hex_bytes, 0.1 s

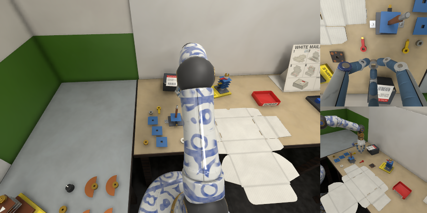R 129 570 626, 0 100 1, -89 0 45, 20, tips 0 -18 146, 15 8 146, -15 9 146. Base. Head -15 47. Camera 690, 0 73 68, 100 0 0

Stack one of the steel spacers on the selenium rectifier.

8FC7E8774801802826F76800800800800800800800800800800800800800800
